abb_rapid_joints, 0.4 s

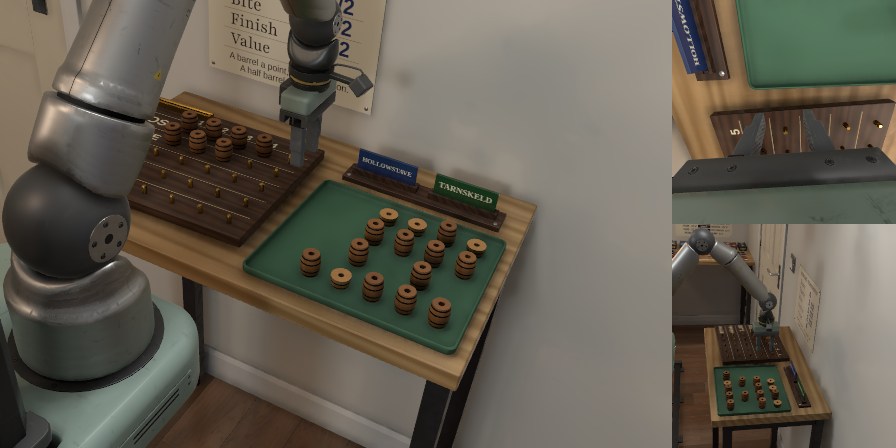R joints 5 30 4 108 -3 42 -92, 530 -10 948, 0 0 -100, -100 -5 0, 46. Torso joints 557. Base. Camera -352 -443 1526, 75 31 -59, 44 -89 9
MoveAbsJ [4.7,30.3,4.2,108.2,-2.9,41.8,-91.8], vmax, fine, tool0;
g_MoveTo 45.8;
Set_torso [556.7];
Set_base [0.0,0.0,0.0];

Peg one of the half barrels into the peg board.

MoveAbsJ [15.3,32.5,4.0,105.1,-3.1,42.8,-102.6], vmax, fine, tool0;
Set_base [0.0,0.2,0.0];
